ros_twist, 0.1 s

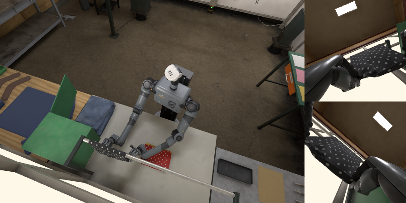R 750 -211 1078, 92 18 34, -33 -7 94, 0, tips 15 37 124, 24 49 124, 6 50 126, -13 47 121. L 698 -23 1068, 94 -6 34, 34 -3 -94, 0, tips 17 -39 124, 24 -53 125, 6 -50 126, -13 -47 121. Base. Camera 821 199 2290, -46 -23 -86, -52 85 5

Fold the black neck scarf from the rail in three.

right_twist: {linear: {x: -0.002, y: -0.004, z: 0.001}, angular: {x: 0.00, y: 0.00, z: 0.00}}
right_gripper: {position: 0.000}
right_thumb: {thumb_x: 0.000, thumb_y: 0.000, thumb_z: 0.000}
right_index: {index_x: 0.000, index_y: 0.000, index_z: 0.000}
right_middle: {middle_x: 0.000, middle_y: 0.000, middle_z: 0.000}
right_ring: {ring_x: 0.000, ring_y: 0.000, ring_z: 0.000}
left_twist: {linear: {x: -0.001, y: -0.004, z: -0.001}, angular: {x: 0.00, y: 0.00, z: 0.00}}
left_gripper: {position: 0.000}
left_thumb: {thumb_x: 0.000, thumb_y: 0.000, thumb_z: 0.000}
left_index: {index_x: 0.000, index_y: 0.000, index_z: 0.000}
left_middle: {middle_x: 0.000, middle_y: 0.000, middle_z: 0.000}
left_ring: {ring_x: 0.000, ring_y: 0.000, ring_z: 0.000}
cmd_vel: {linear: {x: 0.000, y: 0.000}, angular: {z: 0.00}}
